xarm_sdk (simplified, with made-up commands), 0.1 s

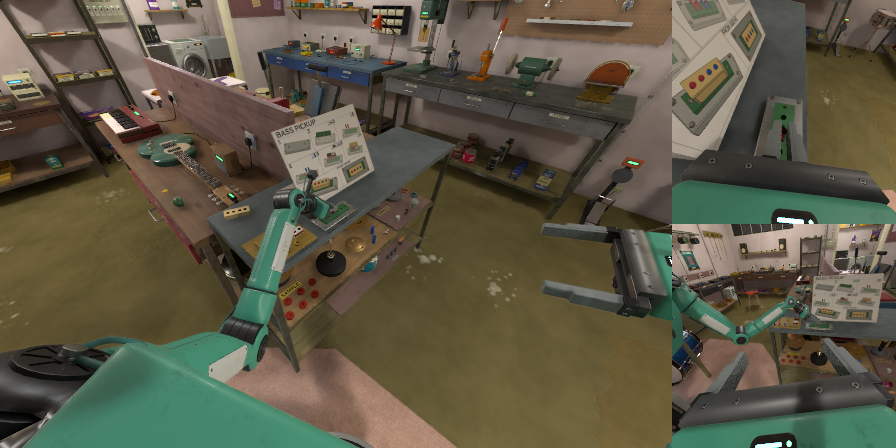R 474 -198 1156, 17 95 -26, 98 -15 10, 110. L 770 274 904, 75 -34 -56, -41 -91 -1, 9. Base. Camera 133 28 1446, 69 25 -67, 34 -94 0
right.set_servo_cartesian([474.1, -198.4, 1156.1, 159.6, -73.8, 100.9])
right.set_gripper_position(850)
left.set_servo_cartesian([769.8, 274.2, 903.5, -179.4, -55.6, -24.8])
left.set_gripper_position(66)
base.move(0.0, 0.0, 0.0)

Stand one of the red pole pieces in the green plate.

right.set_servo_cartesian([474.3, -198.5, 1156.0, 159.4, -73.7, 101.1])
left.set_servo_cartesian([769.1, 275.4, 899.9, -180.1, -55.9, -24.3])
left.set_gripper_position(1)
